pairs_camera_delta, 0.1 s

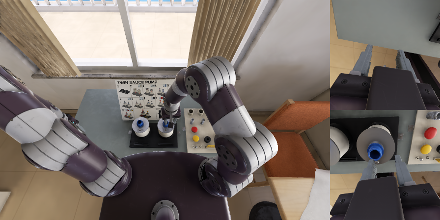R 30 64 754, 0 52 85, 99 -13 8, 43. L -465 117 689, 1 53 85, 100 -3 0, 54. Base. Head 0 58. Camera 862, 0 -53 -85

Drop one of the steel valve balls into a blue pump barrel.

R: position x=+44 y=+20 z=+4 rotation rx=-0.4 ry=-8.0 rz=-13.1 grip=-19 | L: position x=+0 y=+0 z=+0 rotation rx=+0.0 ry=-0.1 rz=+0.0 | base forward=+0 left=+0 turn_left=+0.0
